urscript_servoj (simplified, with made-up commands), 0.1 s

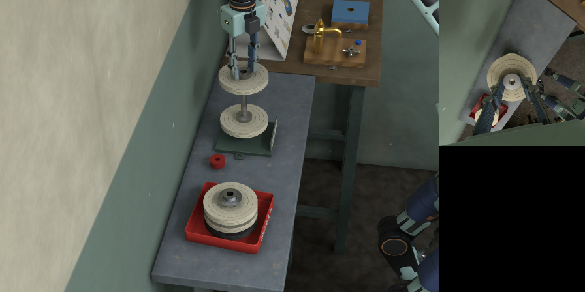R joints 32 39 36 68 -22 80 -126, 600 -112 1090, 0 0 -100, -79 -61 1, 42. Torso joints 362. Base. Camera 530 1445 2164, 7 -76 -65, -100 -6 -3
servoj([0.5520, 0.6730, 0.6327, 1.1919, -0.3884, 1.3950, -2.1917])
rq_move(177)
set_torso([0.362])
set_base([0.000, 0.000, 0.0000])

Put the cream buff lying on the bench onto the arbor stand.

servoj([0.5538, 0.6776, 0.6307, 1.2057, -0.3906, 1.3776, -2.1900])
rq_move(203)
set_base([0.000, 0.000, 0.0001])
